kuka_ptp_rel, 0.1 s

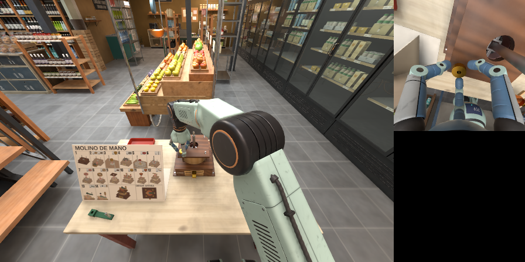R joints -29 37 69 -4 66 131, 514 288 179, -2 1 -100, -20 -98 -1, 38, tips 0 -27 146, 23 13 146, -24 14 146. Torso joints 222. Base. Head 0 41. Camera 59 210 717, 75 0 -66, 0 -100 0

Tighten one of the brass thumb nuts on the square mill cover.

PTP_REL {A1 0.00, A2 0.06, A3 -0.09, A4 0.05, A5 0.04, A6 -12.15}
GRIP(38.5)
